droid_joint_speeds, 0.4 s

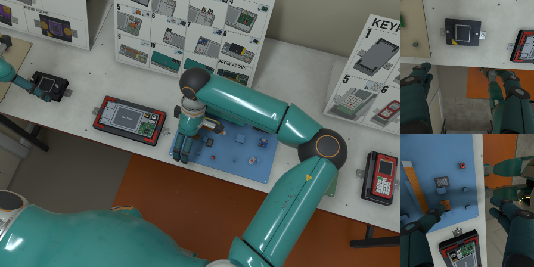R joints 113 50 -77 106 113 -90 -95, 395 -54 887, -31 1 -95, -95 9 31, 83, tips 0 -51 145, 12 50 146, -12 50 146. L joints 56 118 -20 118 -62 87 -58, 380 393 990, 1 -1 -100, 0 -100 1, 126, tips 0 75 145, 12 -74 147, -12 -74 147. Torso joints 392. Base. Camera 134 -175 1794, 31 10 -94, 29 -96 -1

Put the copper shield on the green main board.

[-0.01, 0.02, 0.01, 0.09, 0.00, 0.02, 0.06, 0.34, 0.000, 0.000, 0.000, 0.000, 0.000, 0.000, 0.000, 0.000, 0.000, 0.00, 0.00, 0.00, 0.00, 0.00, 0.00, 0.00, 0.00, 0.000, 0.000, 0.000, 0.000, 0.000, 0.000, 0.000, 0.000, 0.000, 0.000, 0.000, 0.000, 0.000]
